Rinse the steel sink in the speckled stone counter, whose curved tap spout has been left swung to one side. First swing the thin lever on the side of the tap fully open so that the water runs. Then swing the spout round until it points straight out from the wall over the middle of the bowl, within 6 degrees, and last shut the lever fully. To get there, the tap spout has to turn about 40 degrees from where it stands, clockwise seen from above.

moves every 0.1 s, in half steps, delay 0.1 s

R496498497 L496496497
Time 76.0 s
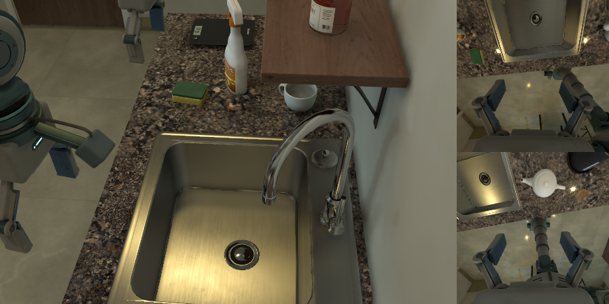C546 R446607330500600501477501403096e397573268 L458616430500600500478499402096e382568455

L498512500500500492500
L504536501496500481500
L510556502494498470500
L518564504493498464500
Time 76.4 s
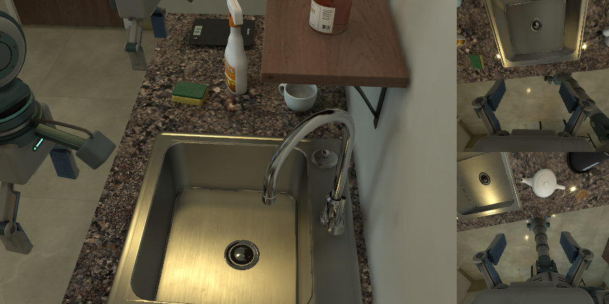C546 R446607330500600501477501403096e398573268 L460624431512599497479500402096e378574461

L524566503494498462500
L528564502493498464492
L533564499493498464500
L537562498494500462484e488578530
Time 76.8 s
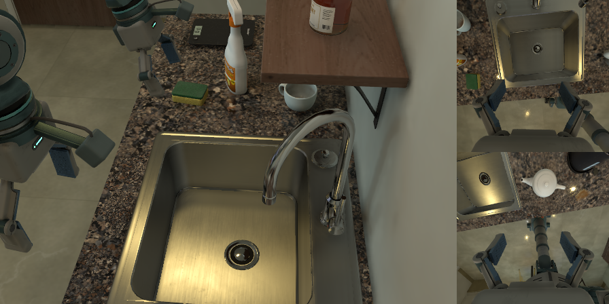C546 R446607330500600500477500403096e398573268 L466637432535593493480500402091e375586469

L540560494494500462500
L540558492494498462491
L541554490494498462500
L544552487494498462491
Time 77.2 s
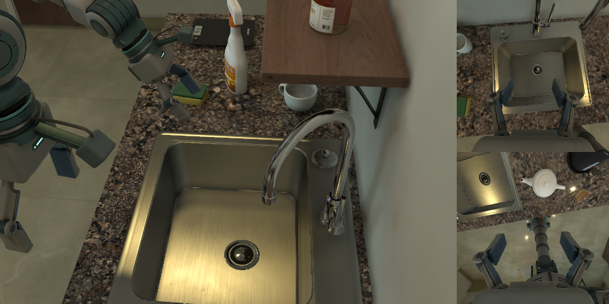C546 R446607330500600500477500403096e398573268 L477652431562578489481501402072e372602474

L546552485494498462500
L547552481494498462491
L548548477494498462500
L548544473494498462491
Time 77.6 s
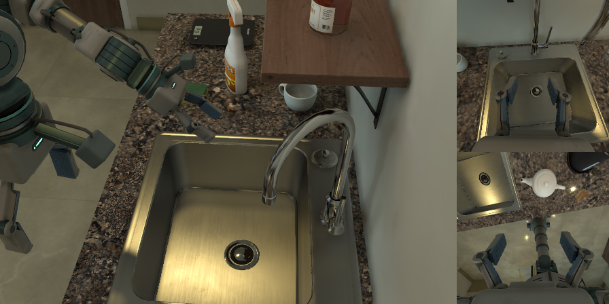C546 R446607330500600501477501403096e398573268 L488664426581557486482501402056e376617474

L551542472494498462500
L551540470494498462491
L554538466493496466500
L559538461494496470500
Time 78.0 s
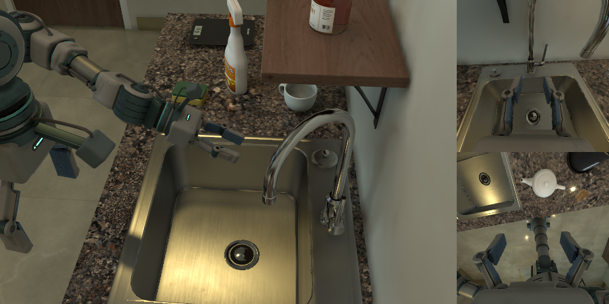C546 R446607330500600500477500403096e398573268 L500673419593533484483500401040e380644468

L569536455496496479500
L576538448
L582534448
L588532451
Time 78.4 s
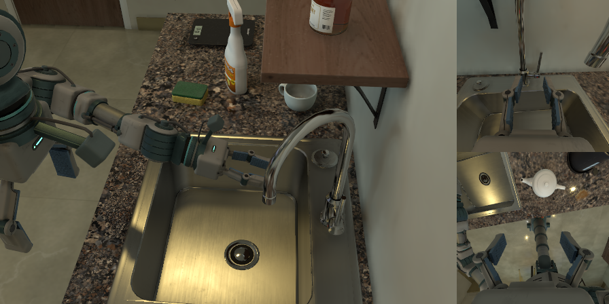C546 R446607330500600500477500403096e398573268 L514680409596524484484499401040e388661456

L586528459
L577524473
R494496499 L554514487
L522504501
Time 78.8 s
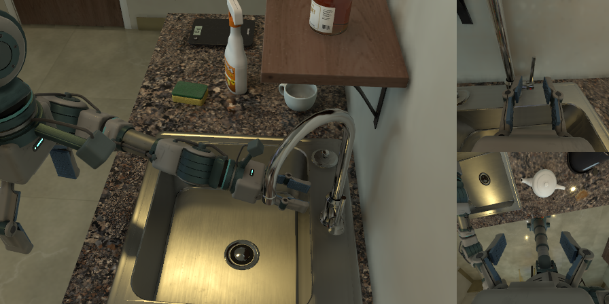C546 R446607330500600500477500403096e397573268 L532686400596523484484500401040e403666439

L501500506
hold
hold
hold
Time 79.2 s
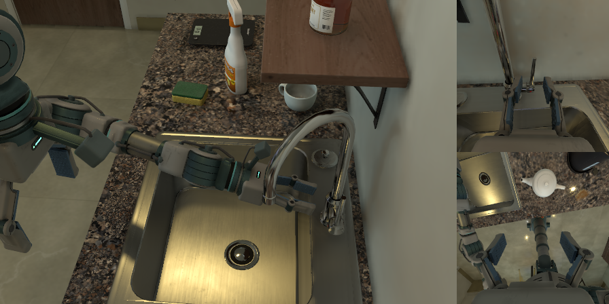C546 R445607330500600500477500403096e397573268 L534686401596524485484500401040e406666436

hold
L494494501
hold
hold
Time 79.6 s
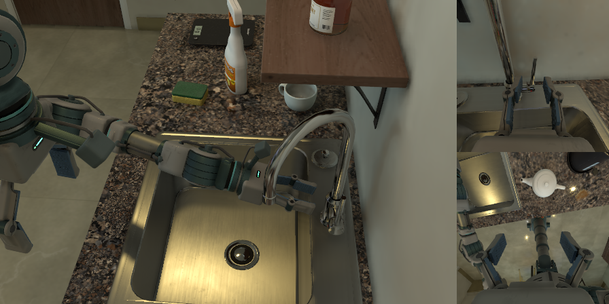C546 R446607330500600500477500403096e397573268 L533686401596524485485500401040e405666436

hold
hold
L533490490
L565486481500500500494
L576488479
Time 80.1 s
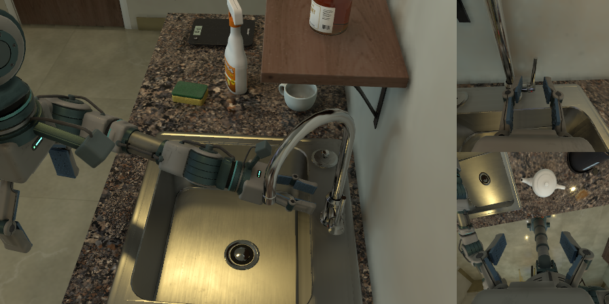C546 R445607330500600500477500403096e397573268 L538685400596524485485499401040e411663431

L567496481502500500460
L539496490
L513494497
hold
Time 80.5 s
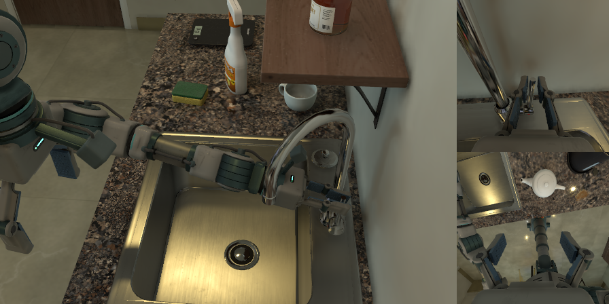C546 R446607329500600501477500403096e397573268 L550685398596524485485500401012e419658422

hold
hold
hold
L480498498495500495500
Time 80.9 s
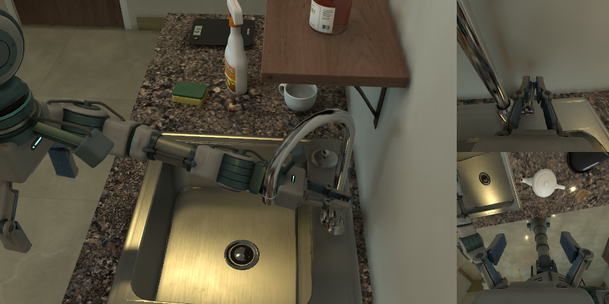C546 R445607330500600500477500403096e397573268 L550685398596524485484502401011e420658421

L464500499492502488500
L447506499493502486500
L438512502493502486500
L438520502493504486500
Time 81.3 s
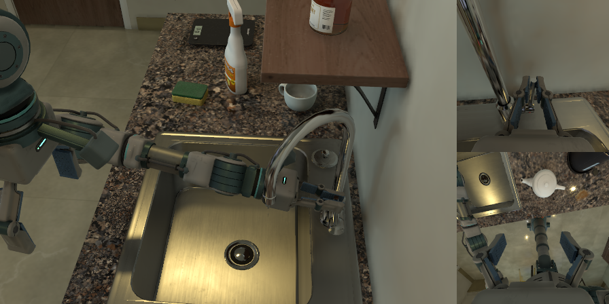C546 R446607330500600500477500403096e397573268 L544686398598514484484502401012e410671422

L445526501493504486500
L453530500492504488500
L461528500491504492500
L476520499
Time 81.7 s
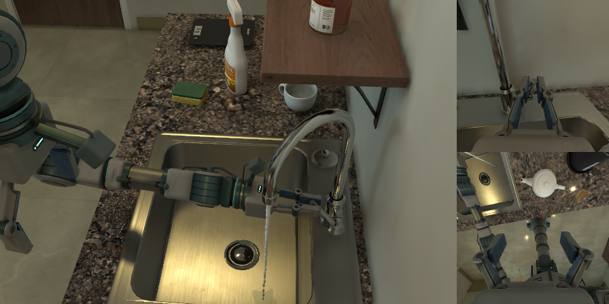C546 R446607329500600501477501403096e397573268 L535691399598500482482502402014e400682416

L486512499
L486512499497502504500
hold
hold
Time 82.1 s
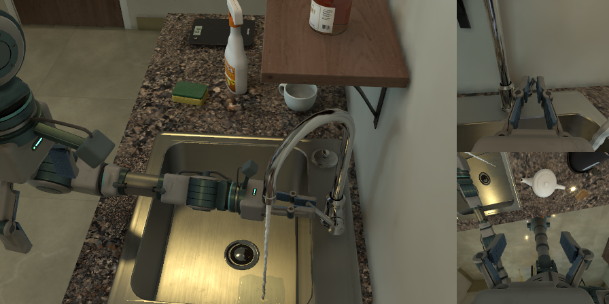C546 R446607330500600501477501403096e398573269 L534691399598498483483501402013e400683416

L488510500497504504524
L488508500
L490504500
L494484501
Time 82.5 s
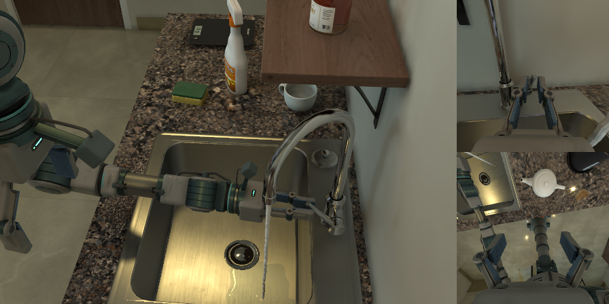C546 R445607330500600501477501403096e397573269 L533693399598500482482501402023e400683417

L468480506500500500500
L436476511
L414466513500494502500
L406452509499488504507e424524541
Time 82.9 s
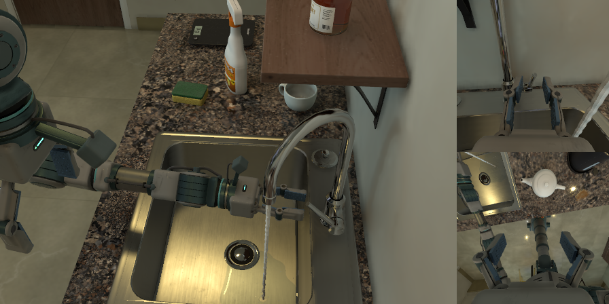C546 R446607330500600501477500403096e397573269 L525689401598500482482500402037e389686425

L406442499501486504500
L417434487502486502518
L432424472501484504500
L451416459501484504512
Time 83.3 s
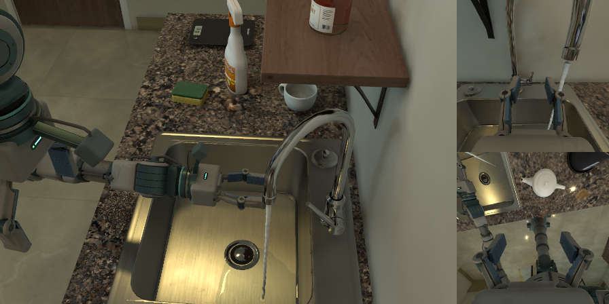C546 R445607330500600500477500403096e397573269 L508680400599504490490500400052e378689430

L487416446499484504500
L520424441499486504494e569496443
L546446454502490502500e576486448
L555470473502494500460e563482460
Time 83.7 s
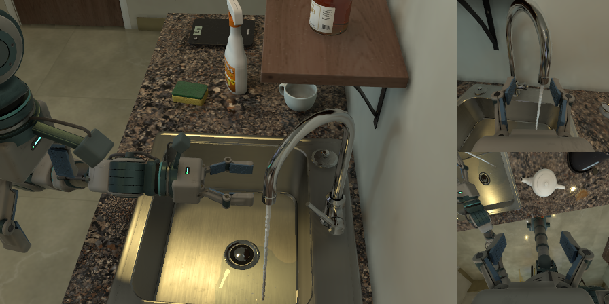C546 R445607330500600500477500403096e397573269 L506662388600508502502500400059e388689420

L537488487500498500460
L515494497498500500465
L500496500
hold
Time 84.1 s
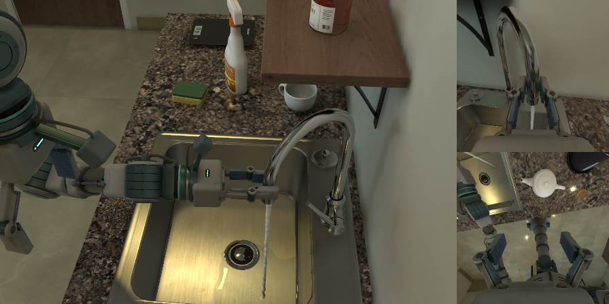C546 R446607330500600501477501403096e397573269 L513660386600508504504500400022e393688417

hold
L500496502
L497496505502500500490
L487496522
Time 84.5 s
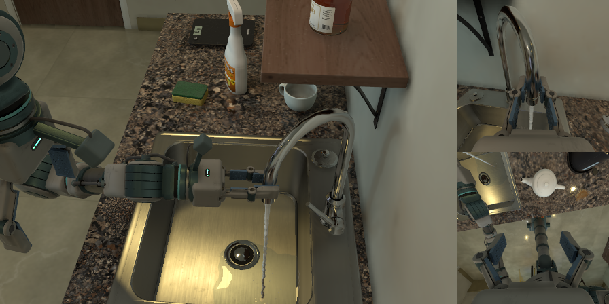C546 R445607330500600501477501403096e398573269 L513660386600509503503500400022e392687418

L477496540502502500500
L470496555
L470496565502502498500
L473496570
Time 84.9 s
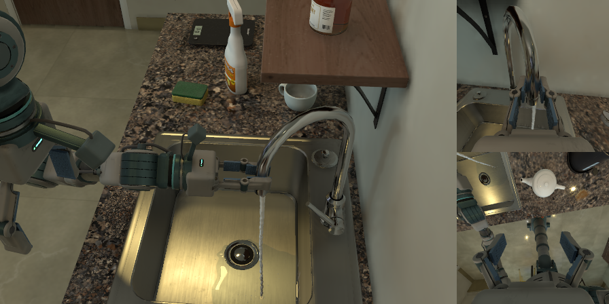C546 R446607329500600501477501403096e398573269 L509660392600509501501499400022e388687425

L479496571502502498500
L483496570502502498500
L488496567502502498500
L494496560
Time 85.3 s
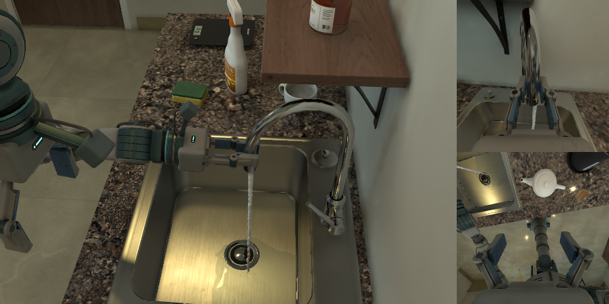C546 R446607330500600501477501403096e398573269 L505660407600509497497499400022e381682439

L496496548502500498500
L496496528
L496496509
hold
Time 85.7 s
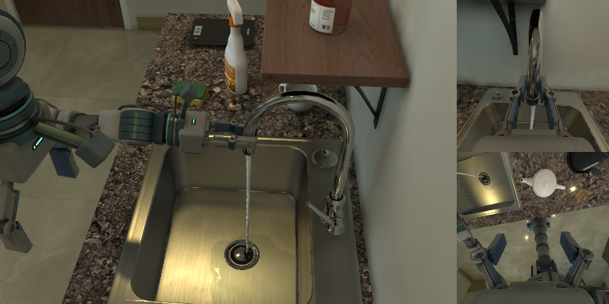C546 R446607330500600500477500403096e397573269 L504660417600508495495500400022e377677447

hold
L496496499500498500536
hold
hold
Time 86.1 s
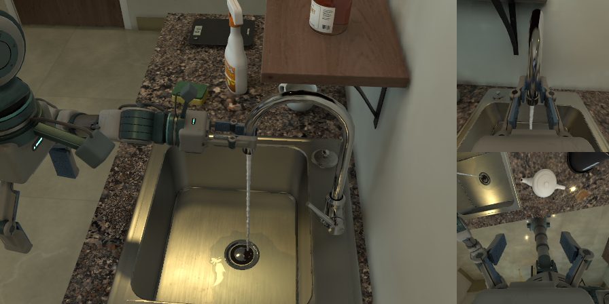C546 R446607330500600501477501403096e398573269 L504660417600509496496500400022e378678447

hold
L496494497
hold
hold
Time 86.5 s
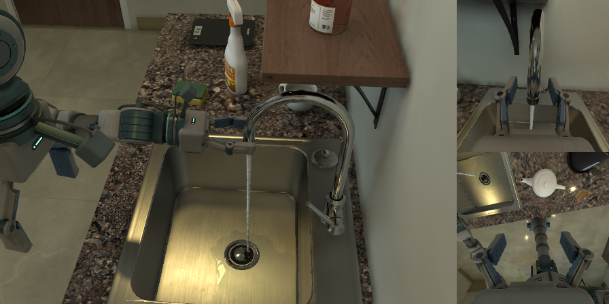C546 R446607330500600500477500403096e398573269 L504660418600509497497500400058e377678447

L494496499
L488496498
L463500490500498498500
L441508480500496498500e457524491
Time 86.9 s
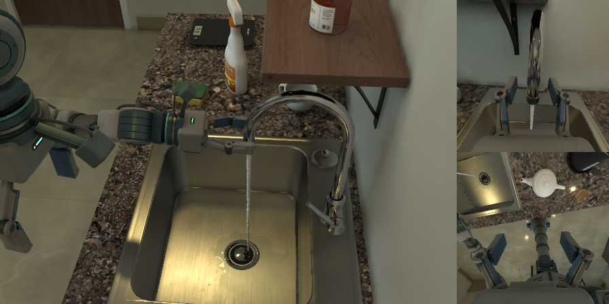C546 R446607330500600500477500403096e397573268 L503660418600508497497500400058e375679446

L443530460501494496500
L463550441501494496491
L499564436501492496500
L534566444501492494485
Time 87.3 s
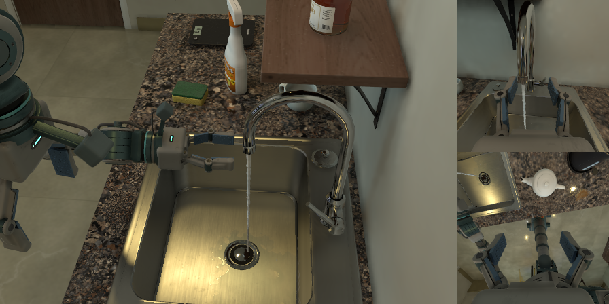C546 R445607330500600500477500403096e398573268 L493668408600506501501500400050e368691433

L561564453501494494500
L575556464501494496500
L583548476499494496500
L589540486
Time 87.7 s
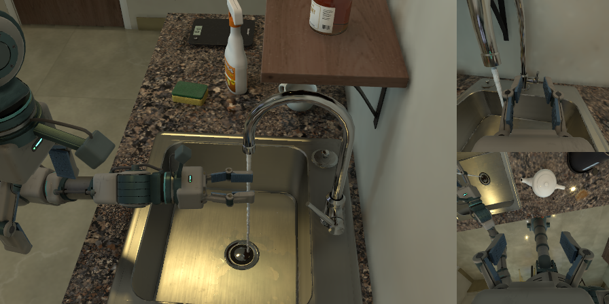C546 R446607329500600501477501403096e398573269 L505680400600503505505501400040e374696416

L591534492500498500500
L592526499500500500494
L583518503500500502500
L567510504500500502461
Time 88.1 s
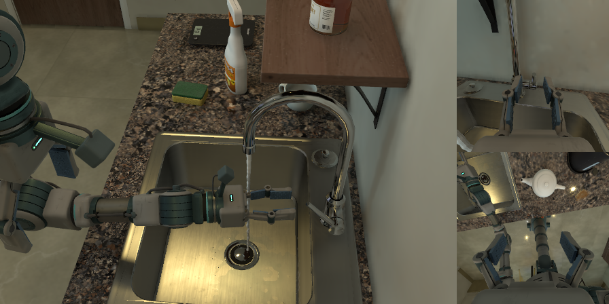C546 R446607330500600500477500403096e398573269 L526688398600501507507500400039e390693400

L538502504
L514498503
L501496504
hold
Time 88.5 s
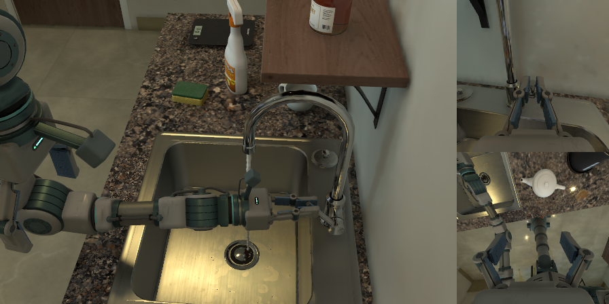C546 R445607330500600500477500403096e397573269 L535690398600501506506499400011e400687395

hold
hold
L520484500503498507500
L541472498501496515500
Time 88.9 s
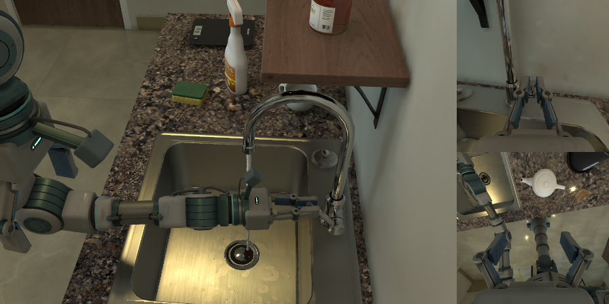C546 R445607330500600501477501403096e398573269 L536690398600502506506499400011e402686397

L560470496501496516500
L564476497499498516500
L558486496499498516500
L550492496496500511500
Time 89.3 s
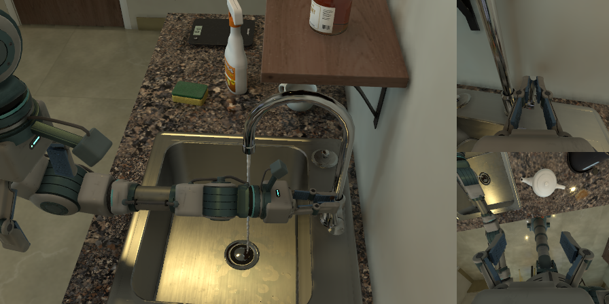C546 R445607330500600500477501403096e398573269 L546686397599515509509502400011e412676400

L529494498493500505500
L519494498494500501500
hold
hold
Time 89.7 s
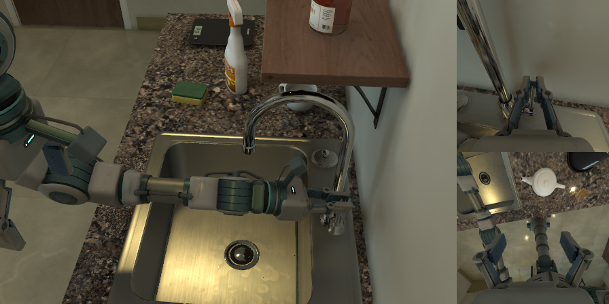C546 R444607330501600500477501403096e398573269 L550686397597521510509502400011e418669398

hold
L513492499495502497530
L511492498
L509494498
